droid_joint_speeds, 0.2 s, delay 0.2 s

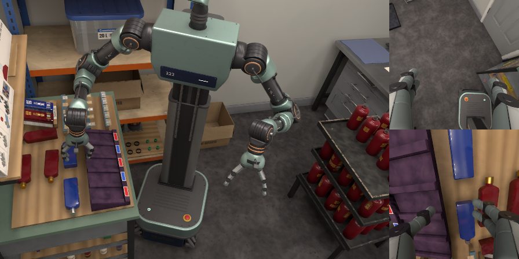R joints -15 42 115 36 -92 84, 355 -402 119, 4 -8 -100, 38 -92 9, 69, tips 0 -44 146, 12 42 147, -12 42 147. L joints -10 41 137 32 -93 119, 421 310 252, 43 0 -90, 0 -100 0, 126, tips 0 75 145, 12 -74 147, -12 -74 147. Torso joints 825. Base. Camera 1253 112 1331, -71 -3 -71, -17 98 13

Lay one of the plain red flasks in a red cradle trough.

[0.13, 0.30, -0.59, 0.34, 0.36, -0.36, 0.44, 0.000, 0.000, 0.000, 0.000, 0.000, 0.000, 0.000, 0.000, 0.000, 0.00, 0.01, -0.01, 0.01, 0.01, 0.00, 0.00, 0.000, 0.000, 0.000, 0.000, 0.000, 0.000, 0.000, 0.000, 0.000, 0.000, 0.000, 0.000, 0.00]
